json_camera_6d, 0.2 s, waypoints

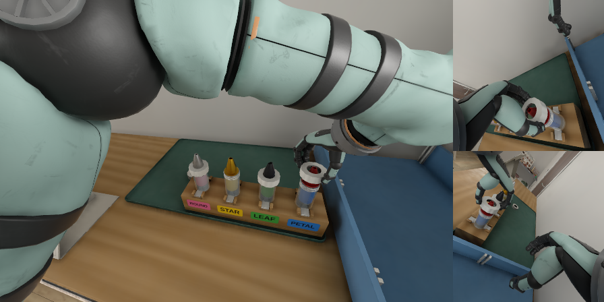R 335 -43 380, 6 82 57, -81 -29 50, 57, tips 13 4 104, 18 74 105, 3 74 105. L 181 40 343, 6 82 57, 36 52 -78, 43, tips 13 -12 105, 18 -68 105, 3 -67 105. Base. Head 14 21. Camera 1275, -6 -82 -57
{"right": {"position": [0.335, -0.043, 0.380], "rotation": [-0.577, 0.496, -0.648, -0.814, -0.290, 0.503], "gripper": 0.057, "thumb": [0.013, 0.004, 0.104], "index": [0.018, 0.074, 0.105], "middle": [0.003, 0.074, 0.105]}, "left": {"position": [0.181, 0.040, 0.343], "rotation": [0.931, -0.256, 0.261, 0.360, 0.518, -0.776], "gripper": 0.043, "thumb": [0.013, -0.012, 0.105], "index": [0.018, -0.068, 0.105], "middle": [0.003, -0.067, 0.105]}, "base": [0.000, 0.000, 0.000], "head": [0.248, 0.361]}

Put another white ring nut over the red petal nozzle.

{"right": {"position": [0.335, -0.043, 0.380], "rotation": [-0.577, 0.496, -0.648, -0.814, -0.289, 0.504], "gripper": 0.057, "thumb": [0.013, 0.004, 0.104], "index": [0.018, 0.074, 0.105], "middle": [0.003, 0.074, 0.105]}, "left": {"position": [0.182, 0.040, 0.343], "rotation": [0.931, -0.256, 0.261, 0.360, 0.518, -0.776], "gripper": 0.028, "thumb": [0.014, -0.031, 0.102], "index": [0.018, -0.056, 0.104], "middle": [0.004, -0.061, 0.104]}, "base": [0.000, 0.000, 0.000], "head": [0.247, 0.359]}
